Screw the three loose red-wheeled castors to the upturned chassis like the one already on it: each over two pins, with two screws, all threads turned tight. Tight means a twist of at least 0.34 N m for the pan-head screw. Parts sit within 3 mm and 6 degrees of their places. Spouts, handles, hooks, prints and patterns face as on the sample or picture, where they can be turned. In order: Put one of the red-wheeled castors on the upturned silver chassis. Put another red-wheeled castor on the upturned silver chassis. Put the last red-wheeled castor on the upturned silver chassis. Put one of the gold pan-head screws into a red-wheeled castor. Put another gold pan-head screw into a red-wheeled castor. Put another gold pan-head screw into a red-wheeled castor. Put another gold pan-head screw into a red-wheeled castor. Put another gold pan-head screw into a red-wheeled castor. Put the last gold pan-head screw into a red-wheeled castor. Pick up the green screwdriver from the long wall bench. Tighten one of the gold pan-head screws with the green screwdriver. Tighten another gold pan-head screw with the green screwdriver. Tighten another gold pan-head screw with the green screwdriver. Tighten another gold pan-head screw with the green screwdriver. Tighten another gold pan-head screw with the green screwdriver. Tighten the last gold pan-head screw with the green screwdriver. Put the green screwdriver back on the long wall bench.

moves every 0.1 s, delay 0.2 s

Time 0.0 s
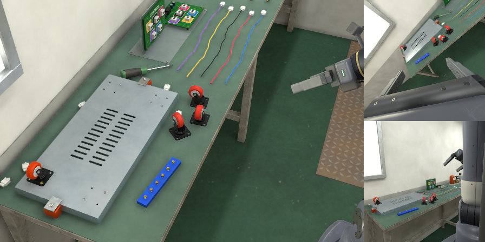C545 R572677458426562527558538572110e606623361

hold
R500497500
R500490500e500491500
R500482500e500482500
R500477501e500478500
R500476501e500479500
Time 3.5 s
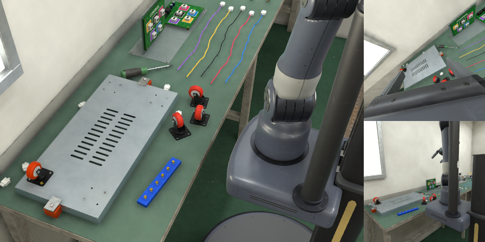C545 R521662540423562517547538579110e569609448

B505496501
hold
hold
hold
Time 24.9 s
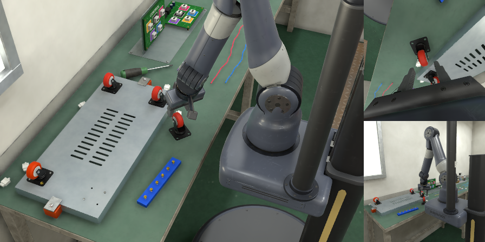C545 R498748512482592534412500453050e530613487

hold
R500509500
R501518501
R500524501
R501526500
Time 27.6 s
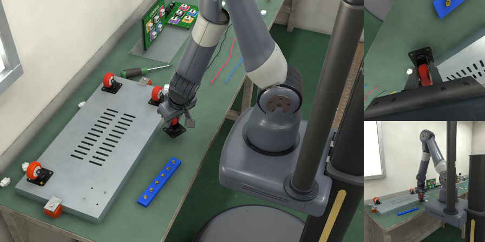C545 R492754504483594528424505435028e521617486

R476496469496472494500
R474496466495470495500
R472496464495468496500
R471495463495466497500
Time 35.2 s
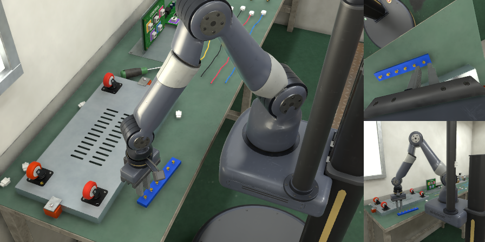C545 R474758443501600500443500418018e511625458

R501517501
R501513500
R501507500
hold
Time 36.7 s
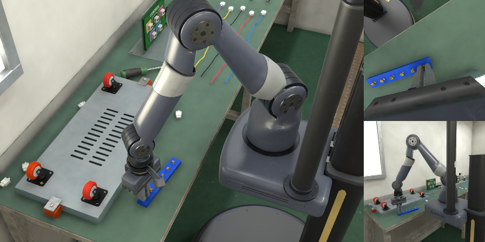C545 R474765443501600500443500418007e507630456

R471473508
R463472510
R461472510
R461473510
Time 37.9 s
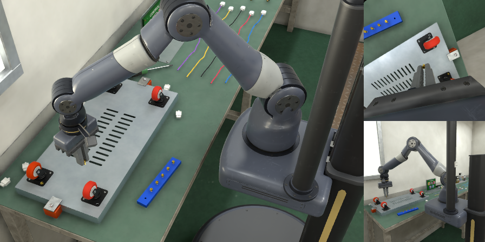C545 R431739452501600500443501418007e499635465

R510531494500500501500
R510520496
R510512496
R506504497
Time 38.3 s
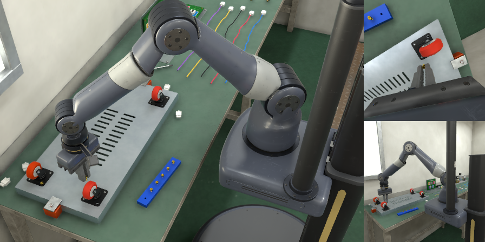C545 R434755450500600500443501418007e495640463

R503500499
R501499500
hold
hold
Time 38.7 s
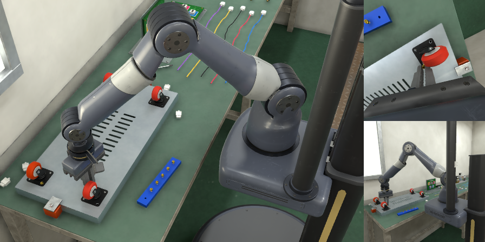C545 R436757448500600500443500418007e495640462

hold
R501500501
R501502500
R501504500
R501505500
R501505501
R501505501
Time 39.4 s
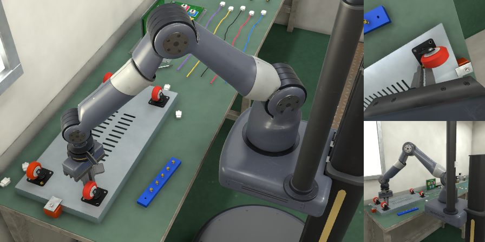C545 R436758448500600500443500418007e495640462

hold
R501501500
hold
hold
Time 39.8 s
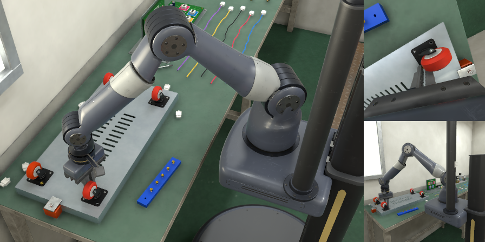C545 R436760448501600500443501418008e494642462

R501499500500500500510
hold
hold
R501499501
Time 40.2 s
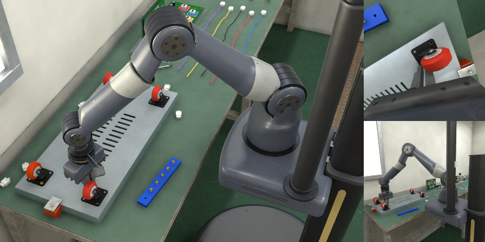C545 R436760448501600500443501418014e494642461

hold
hold
R497494503
R494487505
R493477506
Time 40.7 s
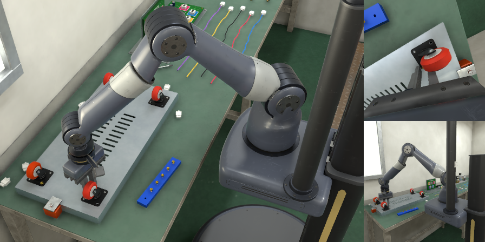C545 R436760448501600500443501418017e494642462

R494469505
R494460506
R497455507
R513463505
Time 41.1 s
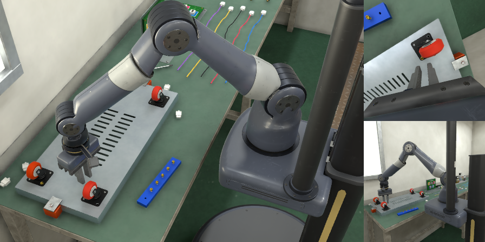C545 R433749450501600500443501418017e497637464

R530477502
R541496498
R545512497
R546520496
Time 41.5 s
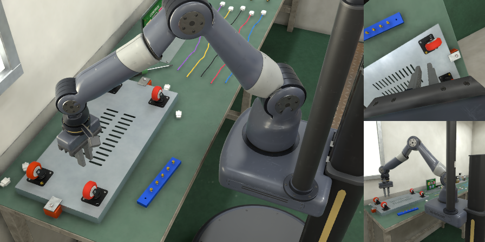C545 R440736452500600500443500418017e508627466

R546521495
R547522496
R546522496
R544522496
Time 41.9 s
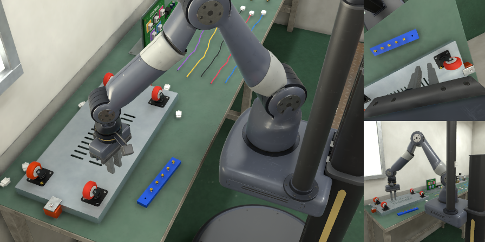C545 R460745450500600501443501418017e514622464

R539520496
R528518498
R515516499
R505509500
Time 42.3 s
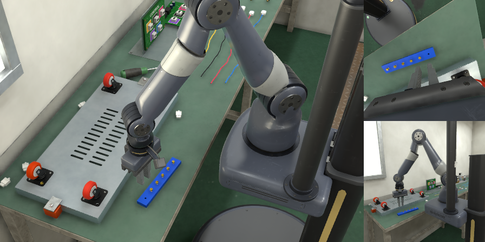C545 R477753448500600501443501418017e516622461

R502503501
hold
hold
R500507500
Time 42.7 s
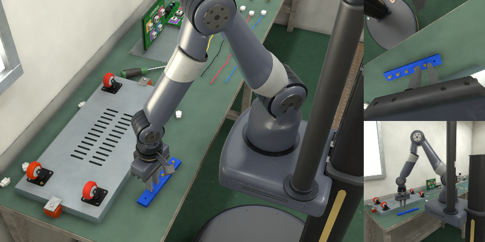C545 R480758448500600501443501418017e514623460

R500514500
R501516501
R501513501
R501507501
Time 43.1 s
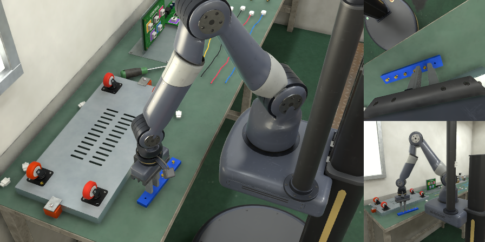C545 R480762448501600501443501418017e511625459

hold
hold
R501499501500500501482
hold
hold
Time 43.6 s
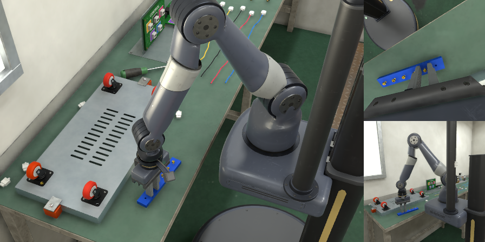C545 R480765448501600500443501418017e508628458

hold
hold
hold
hold
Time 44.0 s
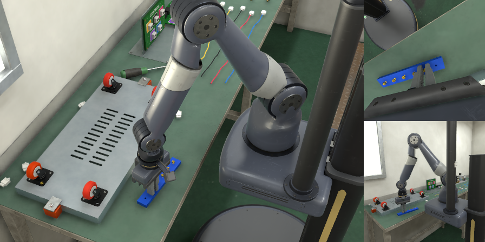C545 R480765448500600501443500418008e509628458

hold
R500500500
hold
R500500501
R500500501
hold
R500498501
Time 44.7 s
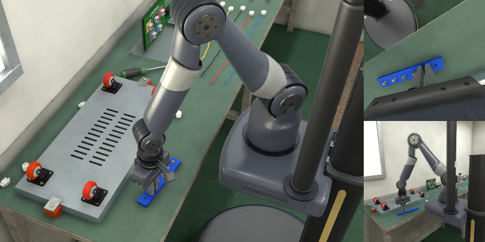C545 R480765448500600501443500418008e508628458

R500489500
R497479498
R483478488
R468483477
R460486471
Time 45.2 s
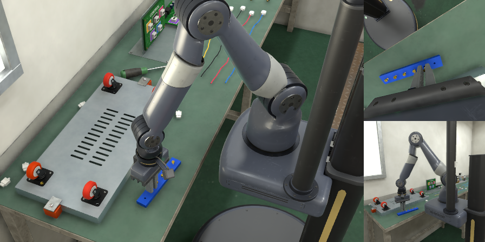C545 R479760447500600501443500418008e512625459

R460487471
R458488472
R458491477499500500500
R464501491
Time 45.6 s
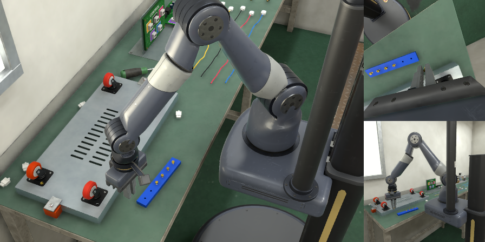C545 R461753434500600501443501418008e508629454

R472511506
R481513511
R488510509
R495505505
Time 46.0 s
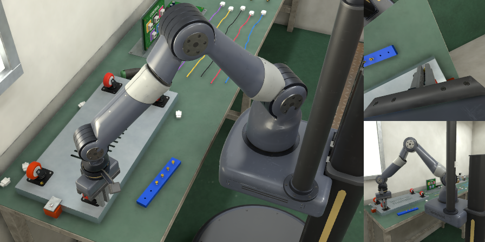C545 R447754431501600500443501418008e502636453

hold
R501499501
hold
hold
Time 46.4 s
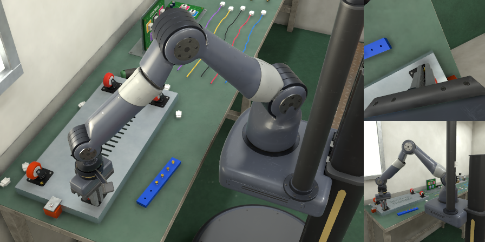C545 R444757433500600500443500418008e499638454

R501501501
R501504500
R501505500
R501505500
R501504501
R501506501
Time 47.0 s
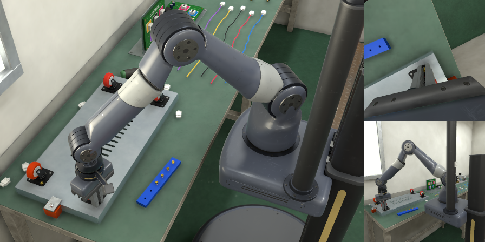C545 R444758433500600500443500418008e498639454

R501499501
hold
hold
hold
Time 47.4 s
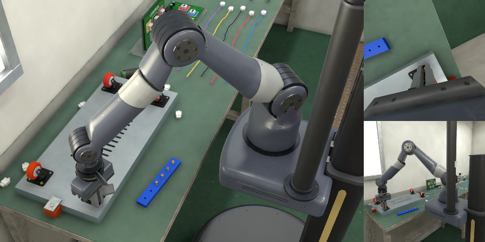C545 R444758433500600500443500418008e498639453

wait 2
R501500500
R501501500
hold
R501502501
hold
R501501500
R501501501
hold
R502501502
R502501501
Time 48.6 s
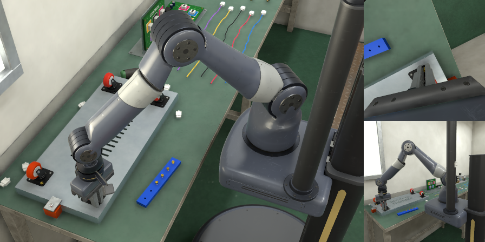C545 R444758433500600500443500418008e498639454

R502501500
hold
R501502499
R500500500
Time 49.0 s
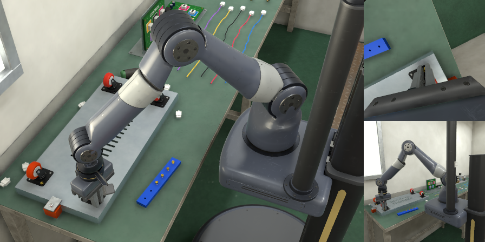C545 R444759433500600500443500418008e498639453

R500500501
hold
R501501501
R501502501
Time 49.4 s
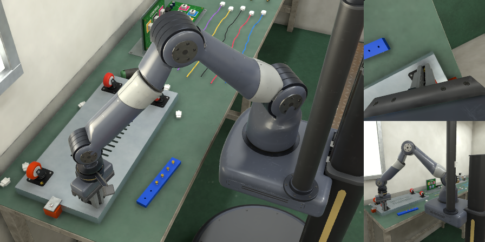C545 R444759433500600500443500418008e498640453

hold
R500501501
hold
R501502500
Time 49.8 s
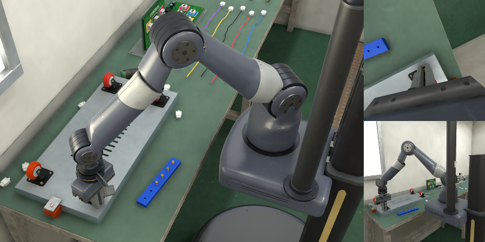C545 R444760433500600500443500418008e497640453

R501502500501500500500
hold
R501502501500500499500
hold
R502501501
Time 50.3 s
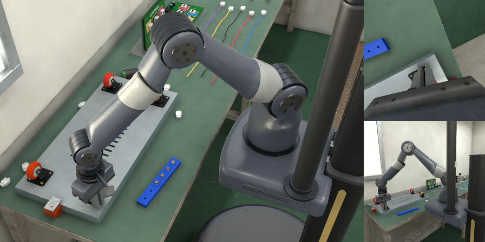C545 R444760433500600501443501418008e497640453

R501499501500500500500
hold
hold
hold
hold
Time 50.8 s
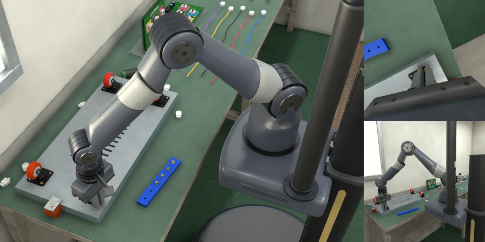C545 R444760433501600501443501418007e497640453

R501499501500500500510
hold
hold
hold
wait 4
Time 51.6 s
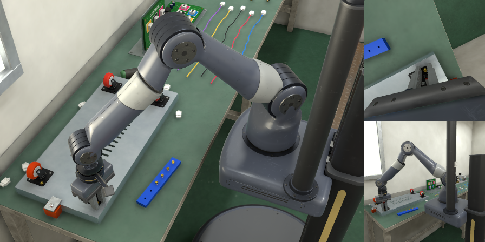C545 R444760433501600501443501418017e497640453

R504494498
R509488497
R517485502
R524487510
R534492520
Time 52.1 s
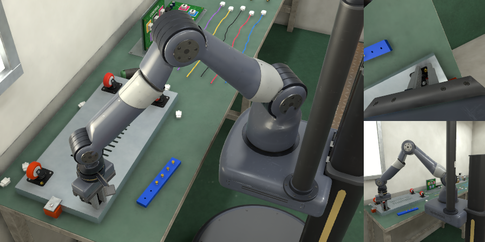C545 R446757433501600501443501418017e499638453

R542497528499500500500
R544500531
R545501531
R543501529500500500500
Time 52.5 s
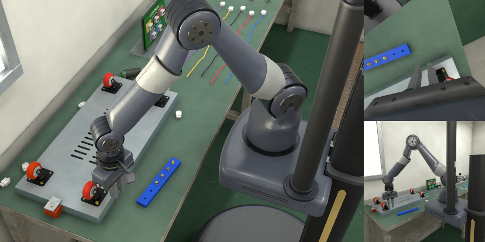C545 R459754440501600500443501418017e507629458

R540501527
R528506520
R515510511500500500500
R506507505
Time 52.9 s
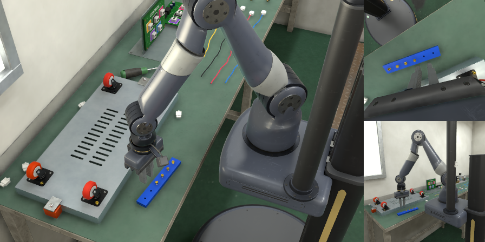C545 R480755454500600500443500418017e515621465

hold
R501500500
hold
hold
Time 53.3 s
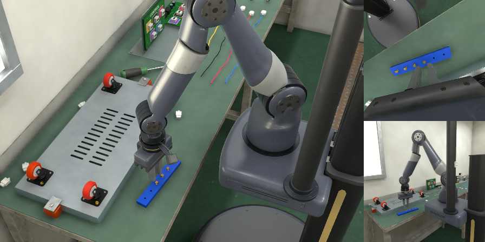C545 R482758456500600500443500418017e514622465

hold
R500507501
R500514501
R500515500
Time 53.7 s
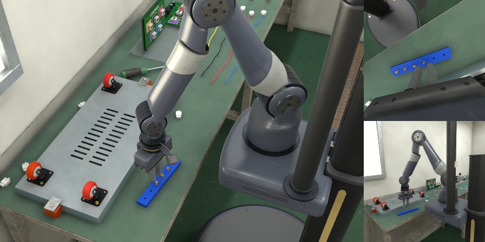C545 R482758456500600500443500418017e514622465

R500513500
R501507501
R501502501
hold
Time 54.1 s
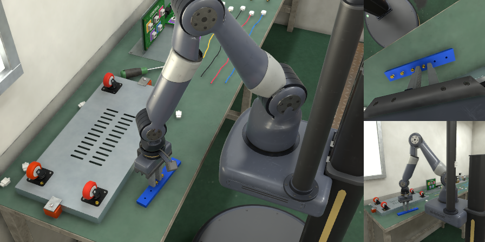C545 R482765456501600500443500418017e509626463

hold
R501499501500500501482
hold
R501500500500500500500
R500500500
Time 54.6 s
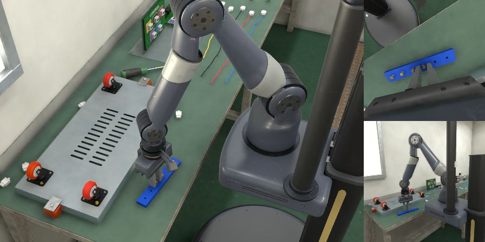C545 R482765456500600500443500418011e508627463

hold
hold
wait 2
R501489501
R500479505
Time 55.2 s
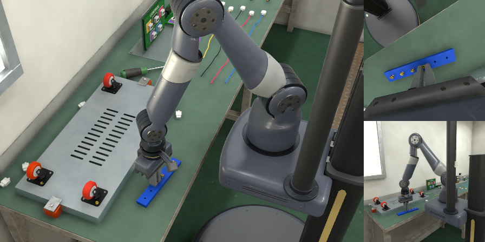C545 R482765456500600500443500418008e508627463

R498477521
R496481537
R495483547
R495484550
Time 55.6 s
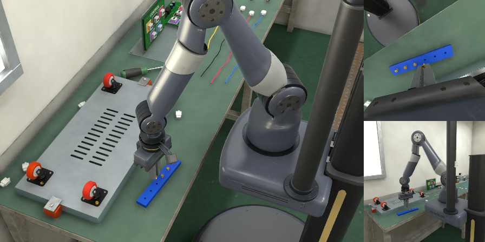C545 R481757461500600500443500418008e515621470

R495485550
R495485550
R495484550
R495484550
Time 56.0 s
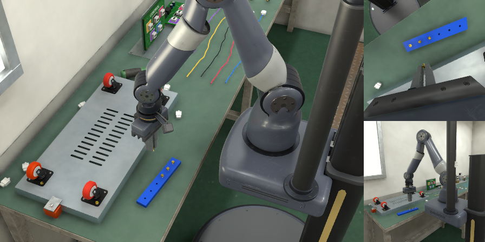C545 R479751480500600499443499418008e518618479

R495485550
R495485550
R494485549
R494484550
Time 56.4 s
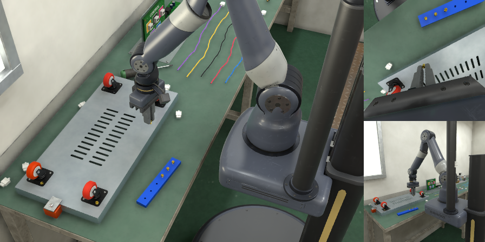C545 R476744501500600499443499418008e522617489

R495485550501500500500
R495485550
R495486548
R496488549
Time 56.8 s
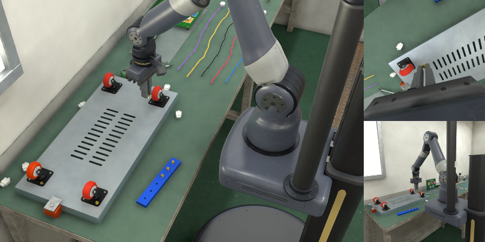C545 R473737525500600499443499418008e524618500

R499500546
R502513541
R506530523
R509542505
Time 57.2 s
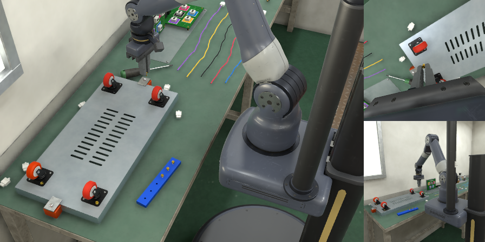C545 R472734544500600499443500418008e523621507

R511542495
R510533493
R509521493
R509513493
